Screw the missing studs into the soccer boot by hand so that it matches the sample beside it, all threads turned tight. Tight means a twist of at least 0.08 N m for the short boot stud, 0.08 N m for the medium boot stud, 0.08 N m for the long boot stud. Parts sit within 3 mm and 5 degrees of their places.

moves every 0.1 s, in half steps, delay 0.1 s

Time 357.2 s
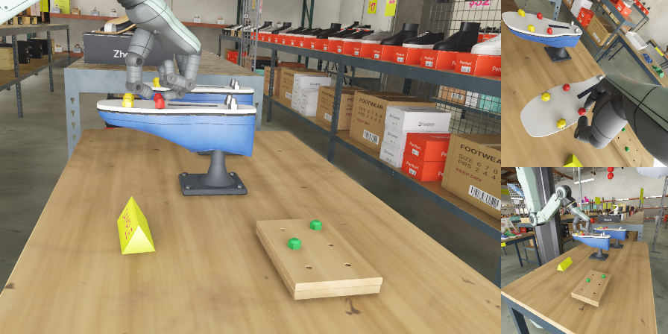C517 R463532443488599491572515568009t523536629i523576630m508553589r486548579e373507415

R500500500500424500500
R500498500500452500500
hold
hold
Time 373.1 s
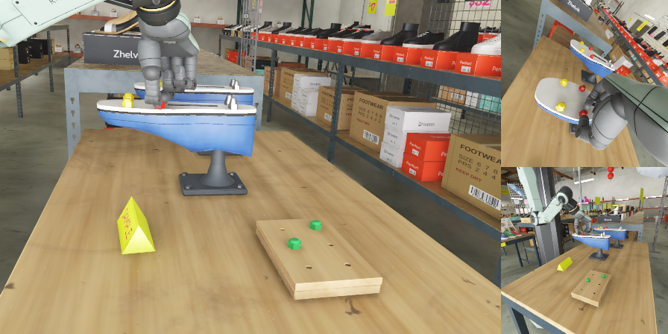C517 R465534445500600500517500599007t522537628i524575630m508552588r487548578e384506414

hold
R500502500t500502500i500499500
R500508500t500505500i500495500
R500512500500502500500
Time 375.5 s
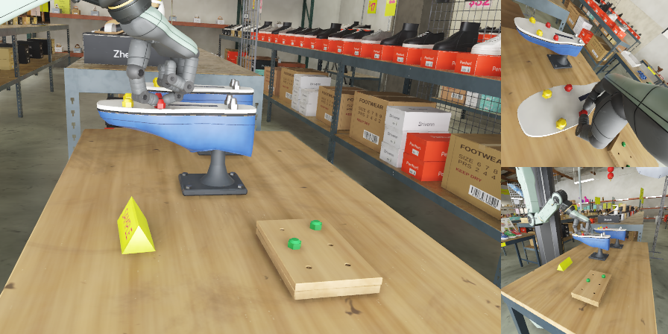C517 R465534444500600500570500571003t522540628i525571630m508552577r487551569e367507414

Rt500497500i500504500m500500505r500499504
Rt500498500i499504500m500500507r500499506
Rm500500507r500498508
Rm500501507r500499506
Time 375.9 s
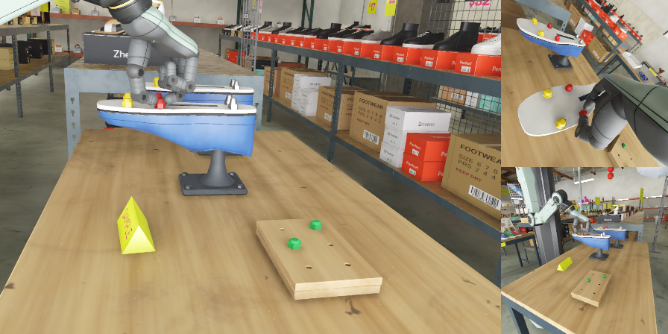C517 R465534444500600500569500573007t522537628i524575631m508552582r487550573e367507414

R500502500t500502500i500498500m499501506r500499504
R500508500500502502500t500505500i501495500r500500502
R500512500
R500508500500502500500t500498501i501495500
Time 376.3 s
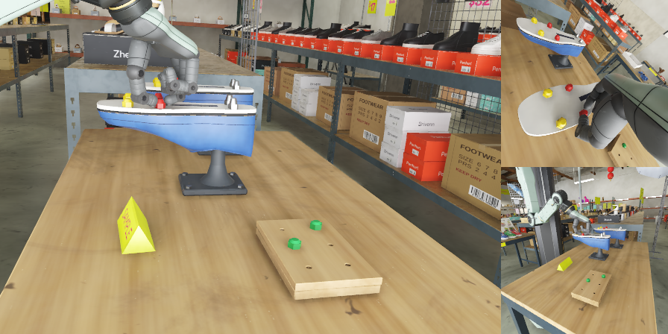C517 R465535444500600500569500572005t522539628i524574631m508553589r487548579e367507414

Ri500499500
R500504500500502500500t501504498i501494497m500500498r500500498
R498504500500508500500t501513494i501489494m501500496r500500496
R498504498500526500500t502518491i503486492
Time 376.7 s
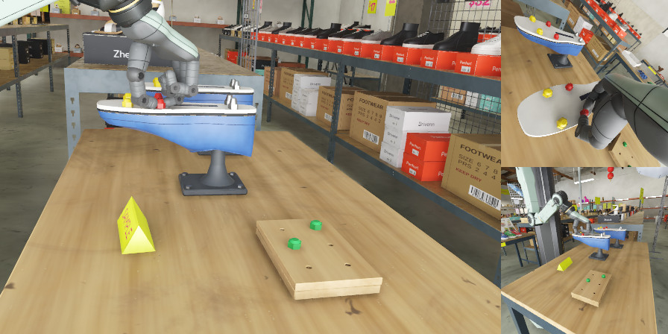C517 R465536445500600500570500571004t523538629i525570630m507553589r487548579e367507414

R498502498500544500500m500500496r500500496
R496502498500552500500t502517492i503485492m500500496r500500497
R496502500500548500500m500500496r500500497
R498502502498532500500i497485492m500500496r500501497
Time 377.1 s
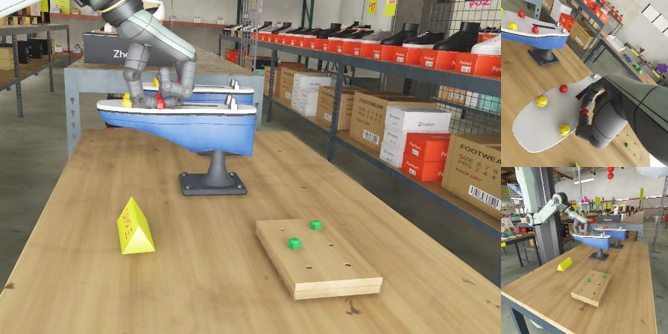C517 R465536444500600500587500548002t522540628i530570630m508553584r487548574e361507413

R498502504498514500500
R498504502500506500500t505517491m500500496r500501497
R500504500500504500500
Rm500501497r500501497
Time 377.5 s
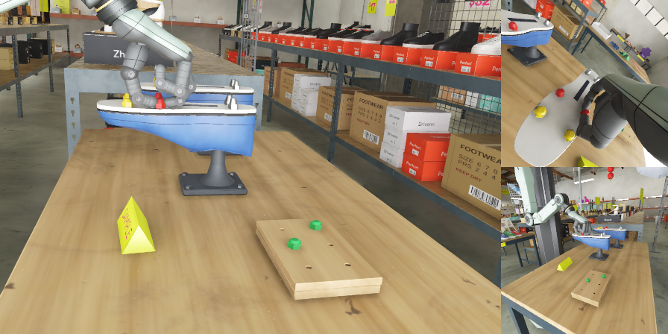C517 R464536444500600500594500534002t521541628i527570631m508553579r487550571e358507412

hold
hold
R500496500t502509496i500492496
R500492500500494502500t500501500i500499500m500499501r500500501
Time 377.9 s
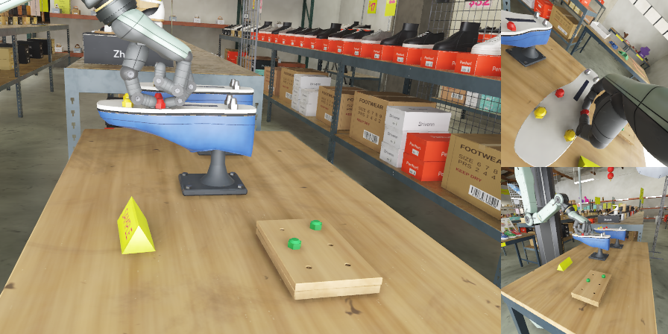C517 R464535444500600500594500534002t522540628i527570631m508554576r487550568e358507412

R500492500500474500500t499499500i500501500
R500494502500452500500t500499500
R500498502500442500500t500499499i500501499
R502500502500436500500t500498500i500501500
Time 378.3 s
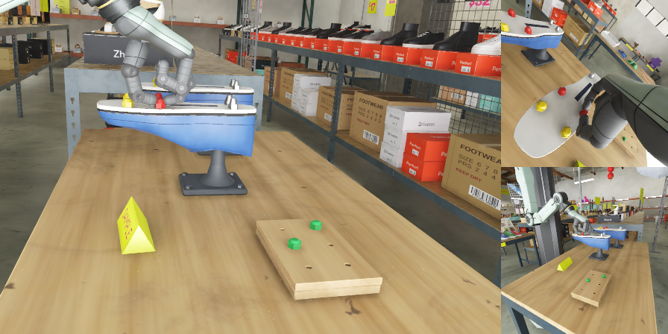C517 R464534444500600500586500551003t521540628i526572631m508553577r487550569e361507413

R502500500500430502500t500497500i500503500
R502500500500426502500t500498500i500503500r500499501
R500500502500422502500i499503499m500500506r500498505
R500500504500424502500i498502500m500500507r500499507
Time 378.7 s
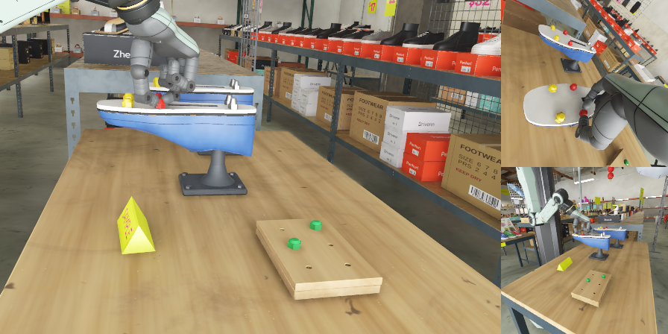C517 R465534445500600500548500588007t521537628i526574631m508553577r487550569e374507414

R502498502502450502500t501500501i498501500m500500507r500499507
R500498500502480502500m500500506r500500505
R498500500i499500500m500500505r500500504
hold
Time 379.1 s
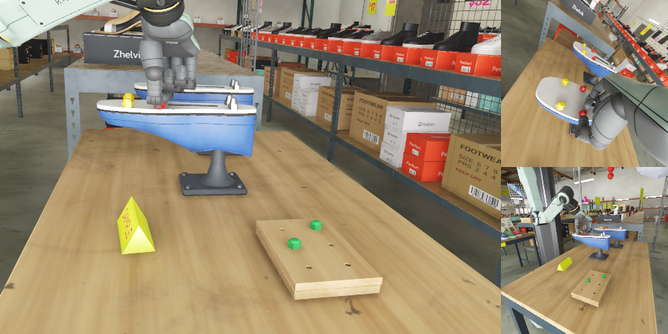C517 R465534445500600500511500599008t522537629i524576631m508552586r487548577e385505414

hold
hold
R502506500498502500500t500501500i500498500
R500512498t500504500i501495500
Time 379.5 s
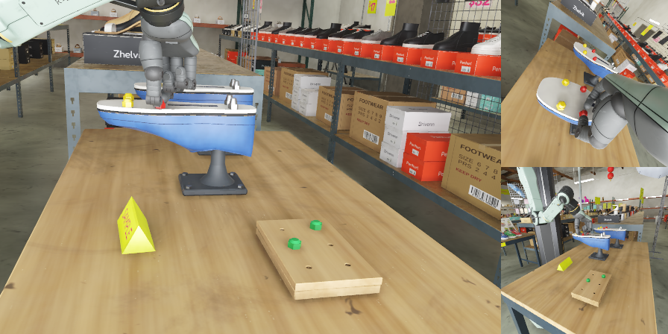C517 R465534445499600500511500599008t522537629i524576631m508553589r487549580e386505414

R498510498500502500500
R500504500500504500500t500498500i501495500
Ri500495500
R498504498500508500500i500495500
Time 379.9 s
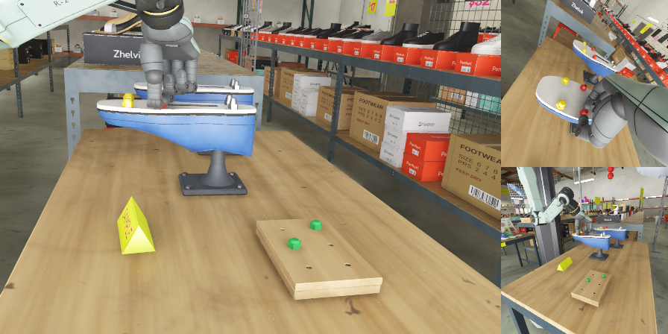C517 R465535445500600500514500599005t522538629i524572631m508553589r487549580e385505414

R496504496500534500500i500495500
R496504496498562500500t500507497i501495497m500500499r500500499
R496504494498572500500t501514494i502490494m500500496r500500496
R498504494500566498500t502518492i503485491
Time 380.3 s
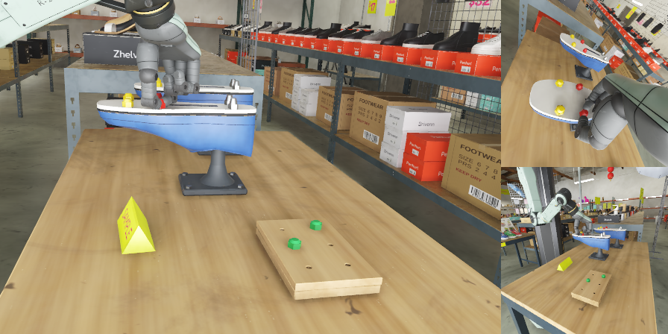C517 R465535445499600499538501593005t522537629i524569630m508553589r487549579e378506414

R498504496500542498500m500500496r500500496
R498504498500518500500i503483491m500500496r500500497
R498504500500506500500m500500496r500500497
R496504500498504500500t501516492i502483490m500500496r500501497
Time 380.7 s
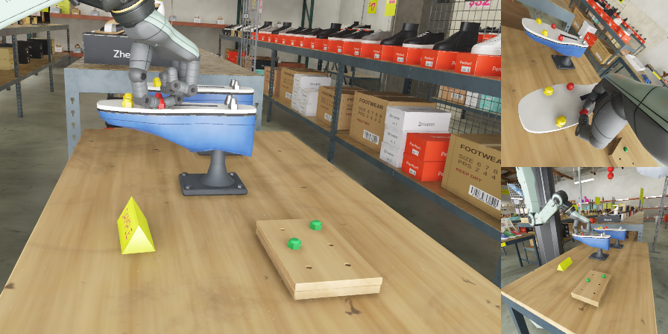C517 R465535444500600500566500575003t523540628i526570631m508553584r487549574e368507414

Rm500500496r500501497
hold
Rm500500497r500501497
hold
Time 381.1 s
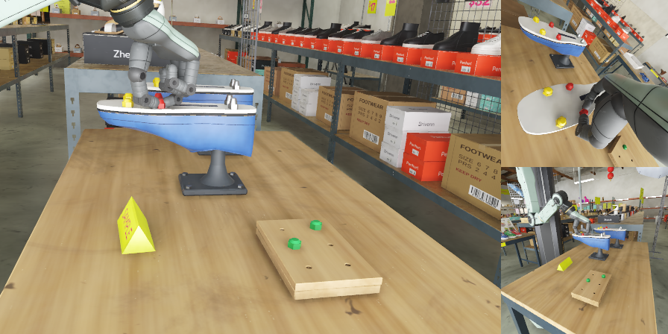C517 R465535444500600500567500574002t523540628i526570631m508553579r487550571e368507414

Rt501512495i501487493m500501499
R498498500t500504498i500495498m500500501r500500501
R498492500500496500500t500499500i501500500r500499502
R498492500500480500500i501501500
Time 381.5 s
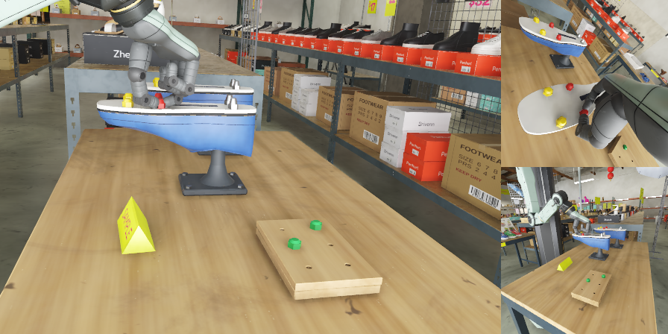C517 R465535444500600500567500574003t523540628i525570631m508553577r487551569e368507414

R498494500500468500500t500499500
R500498500500476500500t500498500i500501499
R502500500500488500500t500496500i499503499
Rt500498500
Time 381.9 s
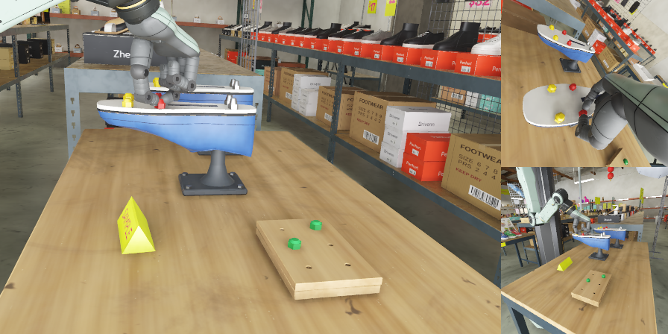C517 R465534445500600500554500584004t523538628i526571631m508553578r487550570e372507414

Ri499504500m500499505r500499504
Rt500501500i499502500m500500507r500499506
Ri499501500m500500507r500499507
R500502500t500501500i499498500m500500507r500500506
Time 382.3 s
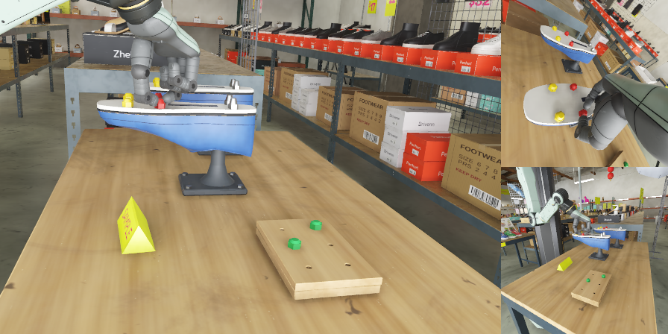C517 R465534444500600500552500585008t522537628i525575630m508552582r487549574e373507414

R498506500500502502500t500505500i500495500
R498512500
R500508502500502500500i500495500
R500504500t500500499i500498499
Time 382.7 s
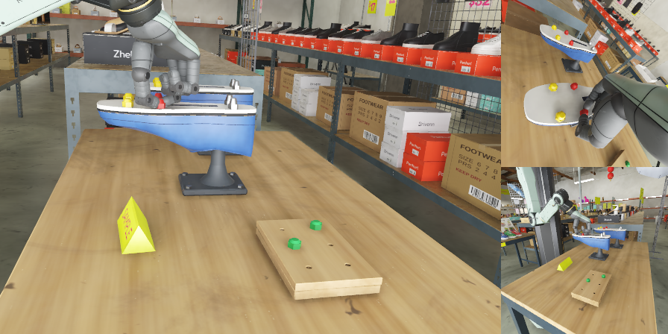C517 R465535445499600500553501585003t522540628i524572631m508552589r487549580e372507414

R500504500500504500500t501507497i501493496m500500497r500500497
R500504500500508500500t502513494i503488493m500500496r500500496
R498504500500532500500t502514494i503487493
R498504498500558500500t502515493i503486492m500500496r500500497
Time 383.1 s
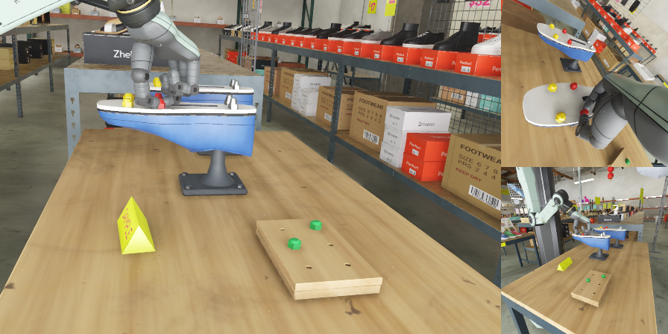C517 R465535445500600500556500583002t522540628i525570630m508552587r487549577e371507414

R496504498500568500500m500500496r500500497
R496504500500566500500m500500496r500500497
R496502502500546500500m500500496r500500497
R498504502498522500500m500500496r500501497
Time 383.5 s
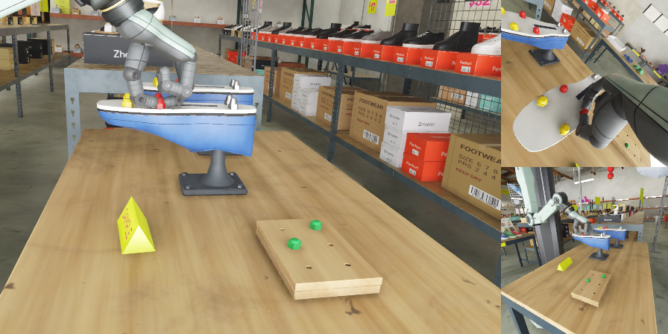C517 R465536444499600500587500548001t522540628i529570630m508552582r487549574e361507413

R498504502498508500500
R498504502500504500500t503515493m500501497r500501497
R498504502500504500500
hold
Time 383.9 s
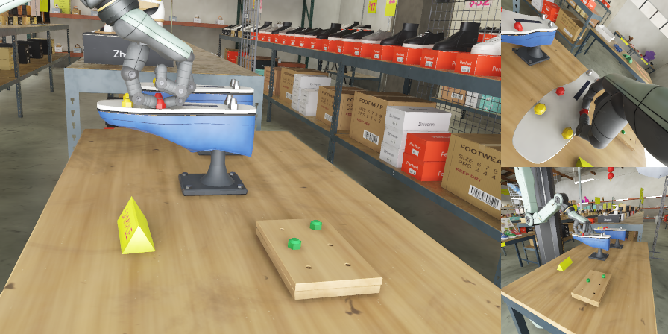C517 R465535444500600500592500539001t522541628i529570630m508552577r487550570e359507413

Ri498486492m500501499r500501498
hold
Rt503514494i500486493r500501499
R500498500t501506498i502493497
